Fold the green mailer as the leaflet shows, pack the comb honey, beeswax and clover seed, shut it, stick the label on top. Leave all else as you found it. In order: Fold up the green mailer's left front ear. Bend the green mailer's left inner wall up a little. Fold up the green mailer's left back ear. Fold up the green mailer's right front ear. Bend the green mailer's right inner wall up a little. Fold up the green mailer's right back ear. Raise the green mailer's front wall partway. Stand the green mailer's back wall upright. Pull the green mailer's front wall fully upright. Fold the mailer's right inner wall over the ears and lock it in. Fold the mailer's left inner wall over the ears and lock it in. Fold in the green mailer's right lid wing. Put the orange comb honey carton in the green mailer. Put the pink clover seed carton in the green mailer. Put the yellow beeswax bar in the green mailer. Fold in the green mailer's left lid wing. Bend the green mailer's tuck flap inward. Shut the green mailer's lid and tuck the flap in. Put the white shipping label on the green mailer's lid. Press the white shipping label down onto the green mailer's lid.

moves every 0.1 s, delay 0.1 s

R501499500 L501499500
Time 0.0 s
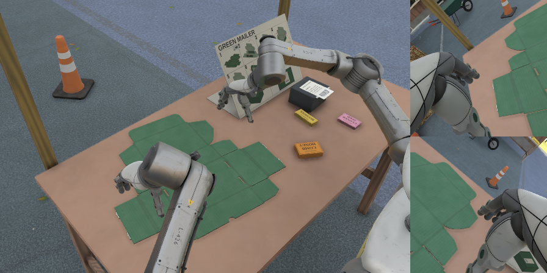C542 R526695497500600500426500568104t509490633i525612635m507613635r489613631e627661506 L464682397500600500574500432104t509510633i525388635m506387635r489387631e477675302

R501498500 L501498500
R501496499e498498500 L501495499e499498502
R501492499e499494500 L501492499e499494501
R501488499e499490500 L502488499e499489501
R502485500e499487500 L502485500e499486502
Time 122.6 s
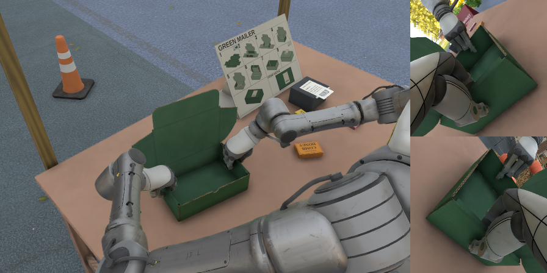C542 R524723463485597522413498450000t516538634i518558634m507549566r489547561e638664467 L471721433509593535416526452001t516463634i518443634m507449568r489453560e471652329

Rt500516495 L497499498509500485500t504468485
Rt500516495 L498498498508500487500t505469486
Rt500516495 L499498499505500492500t504469486
Rt500516494 L500498499502500496500t505469486i505526486
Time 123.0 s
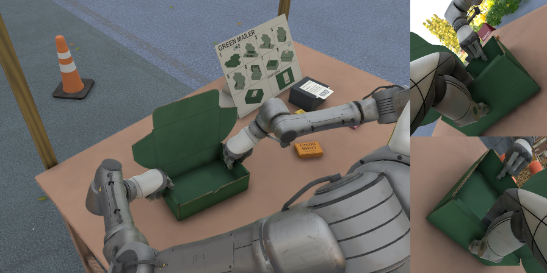C542 R524723463485597522413498450000t516538634i518558634m507549566r489547561e638664467 L471721433526586545423546456000t517462634i518441634m507450569r489453560e474656332

Rt500516494 Lt505469486
Rt500516494 Lt505469486
Rt500516495 L501498500500501499500t505469486i505526487
Rt500516495 L502498500497501504500t505469486
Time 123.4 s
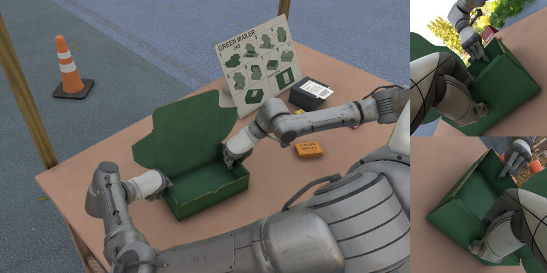C542 R524723463485597522413498450000t516538634i518558634m507549566r489547561e638664467 L471721433527585545424548456000t516462634i518441634m507451568r489453560e475657332

Rt500516495 L502499501495500509500t505469486e492491496
Rt500516494 L503500501493500512500t504470486
Rt500516495 L504501501493500513500t504471487i505527486
Rt499516494 L504502502492500513500t504471487
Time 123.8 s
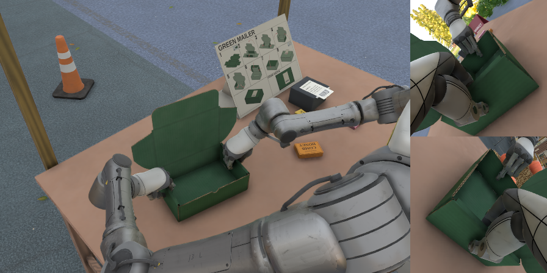C542 R524723463486597522413498450000t516538634i518558634m507549566r489547561e638664467 L471721433515591538418533453000t517461633i518441635m508451566r489453560e472653330

Rt499516495 L505502502492500514500t504472487
Rt499516495 L505503502492501514500t504471487
Rt499516495 L505504502492501514500t504471487
Rt499516494 L504505501492500514500t504471487
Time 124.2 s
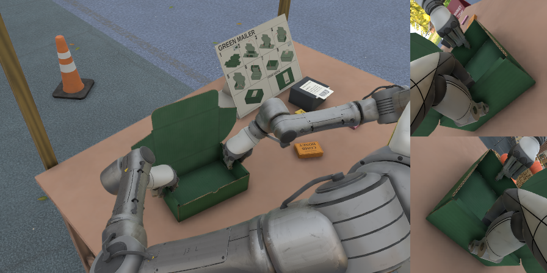C542 R524723463486596522413498450000t516538634i518558634m507550566r489547561e638664467 L471722433497596528414511451000t517461633i518442634m507451566r489453560e468649329

Rt499516494 L504506501493500512500t504471487i504525487
Rt499516494 L502508501497500506500t504470486
Rt499516495 L501510500500500500500t504470487
Rt499516495 L500512499502500496500t503470486e503504503
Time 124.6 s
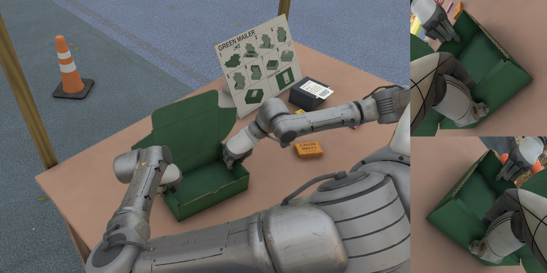C542 R524723463485596522413498450000t516538634i518558634m507550566r489547561e638664467 L472722434484596521413497450000t517462634i519443633m507451567r489453560e467646331

Rt499516495 L500514499t503470487
Rt499516495 L500514499501500498500t503470487
Rt499515495 Lt503470487
Rt499515495 Lt504469487i504523488
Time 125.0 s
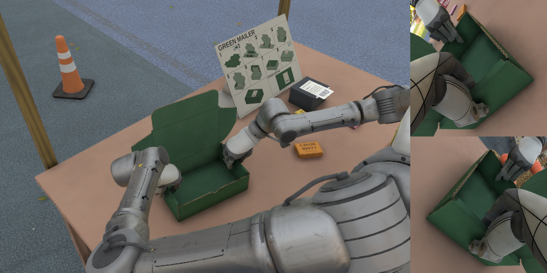C542 R524723463485596522413498450000t516538634i518558634m507550566r489547561e638664467 L472722434487596524413501450000t516462634i519444633m507450567r489453560e467646331

Rt499515495 L500513499499501499500t504469487
Rt499515495 Lt503469487
Rt499515495 Lt504470487
Rt498516495 L500514499t503473489i504520490
